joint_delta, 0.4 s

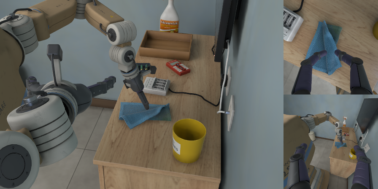R joints 116 41 -87 114 -17 38 -162, 290 10 1283, -23 91 -33, 97 24 -2, 126, tips 0 -74 146, 0 74 147. L joints 95 80 -109 118 -67 -25 -116, 347 493 874, 30 17 -94, 49 -87 0, 20, tips 0 19 146, 0 -18 147. Torso joints 509. Camera 512 -476 1633, -14 79 -59, 98 19 1

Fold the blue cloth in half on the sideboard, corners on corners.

R500500500500500499500500 L481469496646415448741500t500501500i500500500
